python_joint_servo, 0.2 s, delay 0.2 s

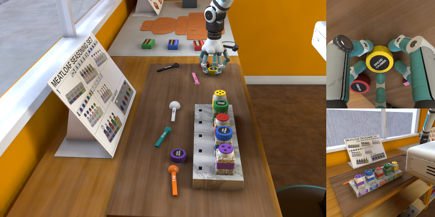R joints 46 58 89 0 33 -55, 456 -417 26, 0 0 -100, 99 15 0, 52, tips 0 -34 147, 32 -10 147, 20 28 147, -20 28 147, -33 -11 146. Torso joints 756. Base. Camera 539 928 660, 10 -84 -53, -100 -9 -4
arm.servo_j([0.811, 1.015, 1.548, -0.001, 0.580, -0.965])
arm.gripper.move(0.052)
arm.move_thumb(0.000, -0.034, 0.147)
arm.move_index(0.032, -0.010, 0.147)
arm.move_middle(0.020, 0.028, 0.147)
arm.move_ring(-0.020, 0.028, 0.147)
arm.move_little(-0.033, -0.011, 0.146)
torso.move(0.756)
base.move(0.000, 0.000, 0.000)

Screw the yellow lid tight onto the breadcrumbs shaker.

arm.gripper.move(0.041)
arm.move_thumb(0.000, -0.029, 0.147)
arm.move_index(0.027, -0.009, 0.147)
arm.move_middle(0.017, 0.024, 0.147)
arm.move_ring(-0.017, 0.024, 0.147)
arm.move_little(-0.030, -0.010, 0.146)
